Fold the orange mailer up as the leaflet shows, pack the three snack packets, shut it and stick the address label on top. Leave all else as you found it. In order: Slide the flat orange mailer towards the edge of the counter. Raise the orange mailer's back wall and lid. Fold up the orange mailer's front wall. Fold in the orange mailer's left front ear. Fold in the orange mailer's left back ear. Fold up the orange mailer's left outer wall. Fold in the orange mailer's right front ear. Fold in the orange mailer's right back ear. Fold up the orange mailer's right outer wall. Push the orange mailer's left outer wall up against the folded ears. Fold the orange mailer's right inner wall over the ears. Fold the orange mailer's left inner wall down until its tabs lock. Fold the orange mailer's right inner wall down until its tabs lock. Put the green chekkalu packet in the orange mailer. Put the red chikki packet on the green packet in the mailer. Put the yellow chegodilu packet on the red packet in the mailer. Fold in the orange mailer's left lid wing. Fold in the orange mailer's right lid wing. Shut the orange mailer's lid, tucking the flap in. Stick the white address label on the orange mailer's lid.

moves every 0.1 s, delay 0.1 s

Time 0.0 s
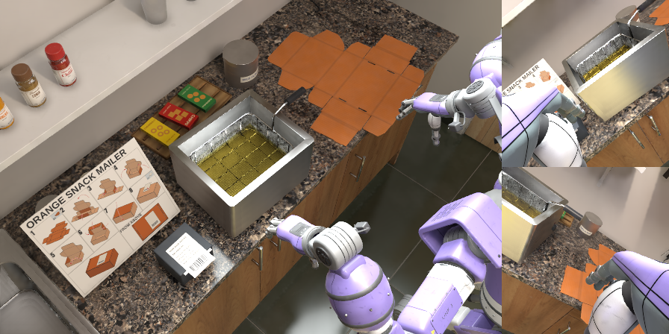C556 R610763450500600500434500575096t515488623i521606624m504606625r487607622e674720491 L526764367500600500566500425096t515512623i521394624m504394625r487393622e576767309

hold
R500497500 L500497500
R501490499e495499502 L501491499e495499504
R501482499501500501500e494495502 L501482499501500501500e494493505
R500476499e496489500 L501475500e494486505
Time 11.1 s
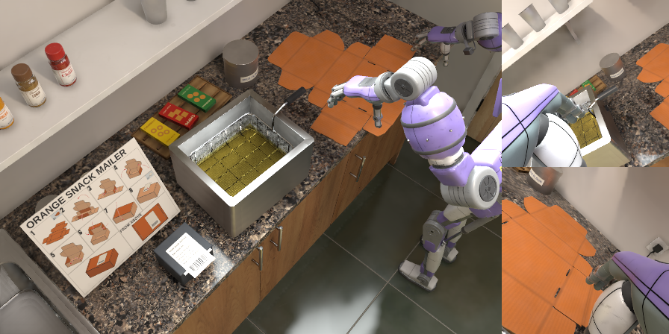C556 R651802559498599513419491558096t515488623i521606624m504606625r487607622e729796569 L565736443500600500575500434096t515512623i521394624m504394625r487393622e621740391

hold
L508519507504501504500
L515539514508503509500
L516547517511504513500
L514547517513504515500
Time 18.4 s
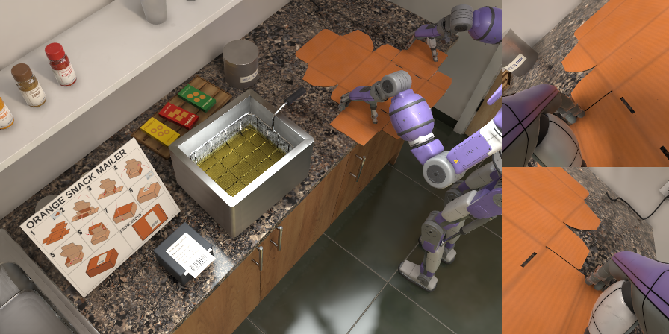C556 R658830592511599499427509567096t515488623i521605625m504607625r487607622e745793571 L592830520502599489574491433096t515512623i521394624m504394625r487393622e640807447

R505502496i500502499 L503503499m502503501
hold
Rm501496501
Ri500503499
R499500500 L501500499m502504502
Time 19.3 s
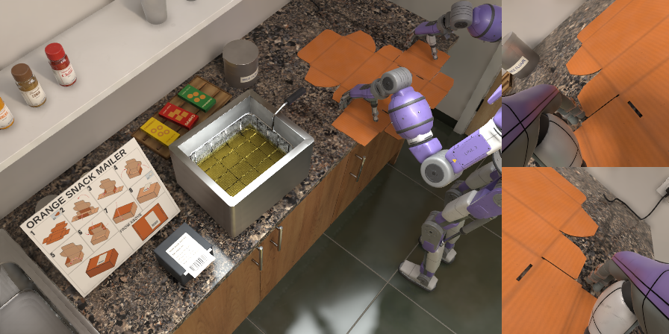C556 R655826592509599496428509569096t515488623i521607624m505603626r487607622e741793572 L591824519502599489574490433096t515512623i521396625m506397627r487393622e638806448

R496491508491508514500 L534489493503511500500m498497499
R496491507491508514500 L530499491505516500500i500499500e516506477
R494492507491508515500 L527505490506518500500
R494492507492509515500 L526506490506518500500
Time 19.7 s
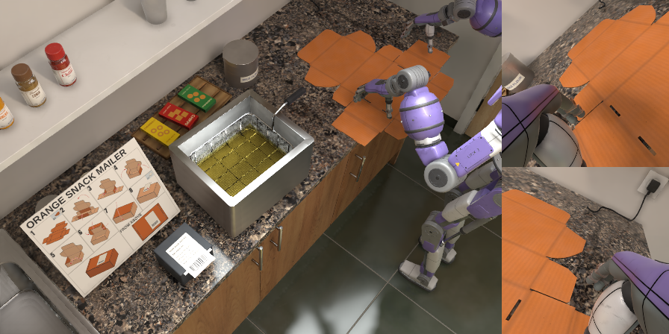C556 R651820595489598483434505575096t515488623i521606624m504606625r487607622e744794571 L603818516500600493562494422096t515512623i521394624m504394626r487393622e641808442

R495493507491509515500 L527506490506519500500
R495493506491508514500e507505493 L527505491506518500500
R495493506491508514500 L527505491506518500500
R494493506492508515500 L527505490506518500500
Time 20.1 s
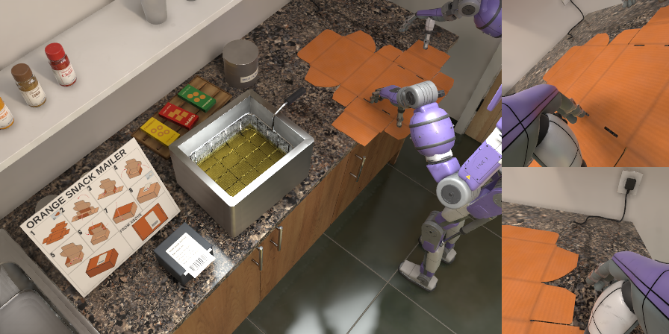C556 R648816597465590474443502582096t515488623i521606624m504606625r487607622e747796568 L615820513499600502539502408096t515512623i521394624m504394626r487393622e648808429

R494493507492509515500 L527505490506518500500
R495493506491509515500 L527505490506518500500
R495494506491508515500 L527506490506519500500
R494494506491508514500 L526506491506519500500
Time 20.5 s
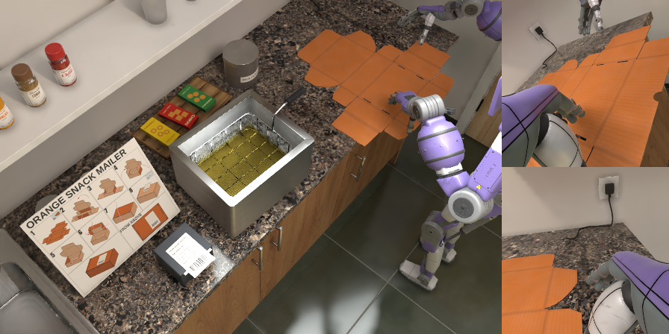C556 R644813600443576469454502589096t515488623i521606624m504606625r487607622e748799563 L627822509499599511512511401096t515512623i521394624m504394626r487393622e652805415

R494494506491508514500 L525505491506518499500
R494494505492508514500 L524504491506517499500
R497497503495505508500 L515503494504510500500
Le503499497
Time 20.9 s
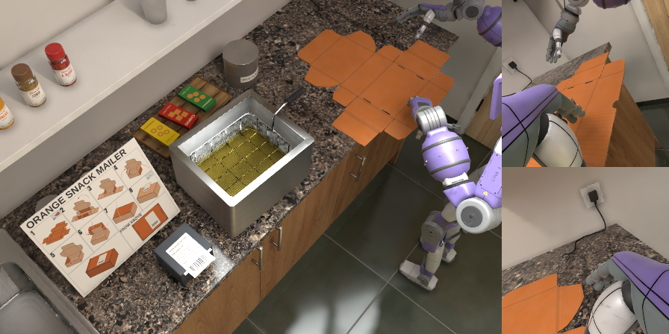C556 R641809602425558467464505593096t515488623i521606624m504606625r487607622e747803557 L638824505504598520485520403096t515512623i521394624m504394626r487393622e653799405

hold
hold
hold
Lt517491502i500493497m500497499
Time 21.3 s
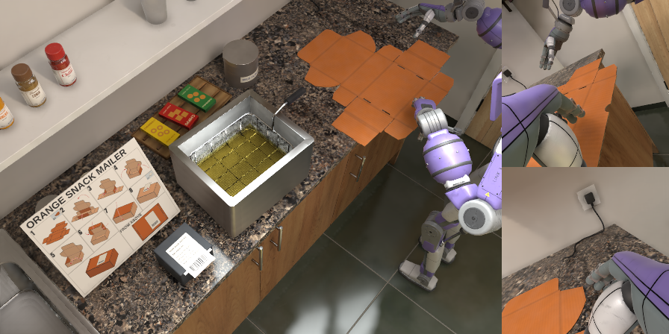C556 R641809603423556468465506593096t515488623i521606624m504606625r487607622e747804556 L639824505504598521482521404096t515512623i521394624m504394626r487393622e653799404

Lt548461497i502480490m500485497r499492498
Lt559431479i504471482m500473492r498479491
Lt536413460i505470476m501463482r497474486
L500500500500501500500t495420455r496474481
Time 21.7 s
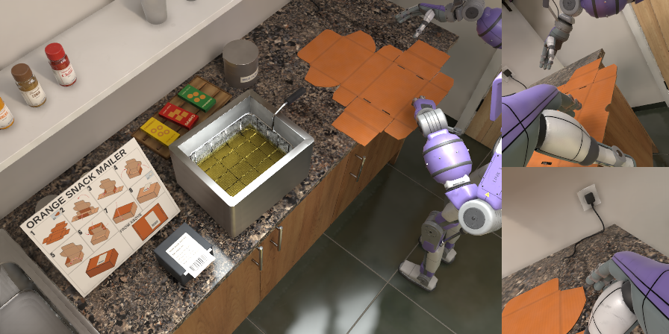C556 R641809603424556468465506593096t515488623i521606624m504606625r487607622e747804556 L639824505504598521483521404085t563477620i523376615m504378622r487383619e653799404

Lt478450470m500486489
Lt482480489m500492493r498491491
Lt489494499m500495495r499496495
R499500501499501501500 L500502500t495497499m500497497
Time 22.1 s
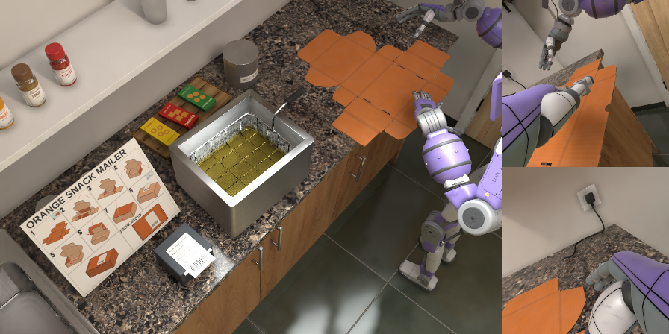C556 R641809603424556468465506593096t515488623i521606624m504606625r487607622e747804556 L639824505504598521482521404029t560399575i526360601m504350605r483358600e653799404

R497501505493502501500 L501512500t497498499m500498497
R494502508485503501500 L502523501500499500500m500497496
R493502510482504501500 L502527501t499500500m500497497
R493503511481504501500 L502527501
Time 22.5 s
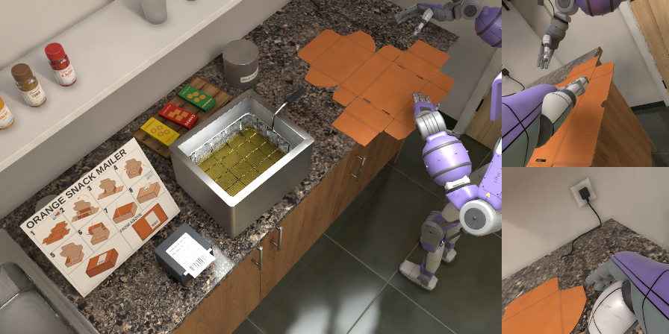C556 R639809604422551464467516593096t515488623i521606624m504606625r487607622e744804557 L640829505504598521482521404027t556396574i526360601m504348604r482355597e655799404

R493502511481504500500 L502524501t501500500
R492502510482504500500 L502520501500500501500t501500500m500499498e509503502
R492502510482504501500 L501515500m500500499e508503503
R493503510482504501500 L500511500m500501500
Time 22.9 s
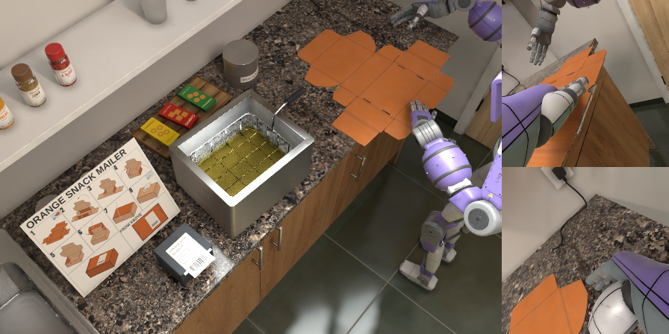C556 R636809608419539456472541587096t515488623i521606624m504606625r487607622e737802561 L640840505504598521482521404028t556396575i526360601m504346602r482355597e658800404

R493504510481504501500 L500509500t501500500
R493502509482504501500 L500505501
R493503510482504500500 L499505501t501500500i500497496
R493503510482504500500 L499505500t499500500i500497495m500501502
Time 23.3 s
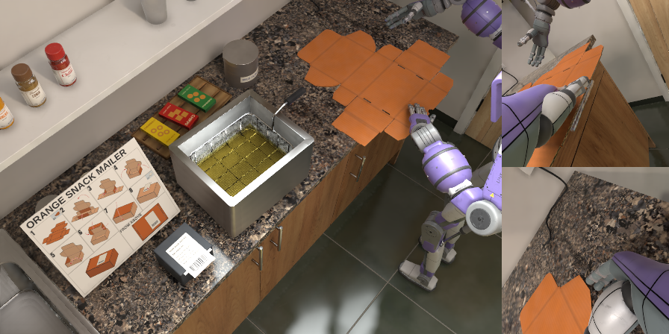C556 R632810613416523451476566571096t515488623i521606624m504606625r487607622e728799564 L640843506504598521482521404029t557397574i526359601m504347601r482355597e660801405

R493503510482504501500 L499505500i500497495m500501502
R493503509482504501500 L500505500499499500500t499500500i501497495
R493503509482504501500 L500505501i501497496m500501501
R493503509482504500500 L499505501m499501501r500501501
